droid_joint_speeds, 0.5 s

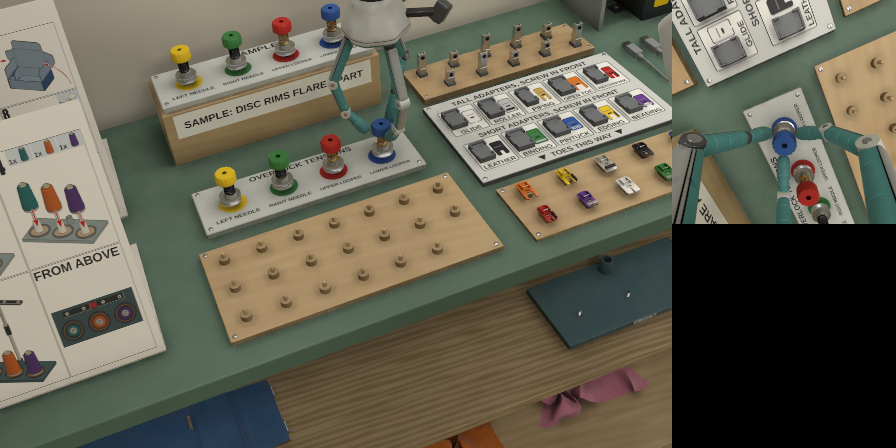R joints 16 126 -80 89 -33 44 76, 171 -742 55, 0 0 -100, 71 71 1, 31, tips 0 -22 199, 19 11 200, -19 10 200. Torso joints 351. Base. Camera 368 112 732, -10 -71 -70, -97 22 -9

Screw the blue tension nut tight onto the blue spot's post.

[0.49, -0.09, -0.06, -0.08, -0.48, 0.26, -1.90, 0.82, 0.000, 0.000, 0.000, 0.002, 0.000, 0.000, -0.001, 0.002, 0.000, -0.001, 0.000, 0.000, 0.000]
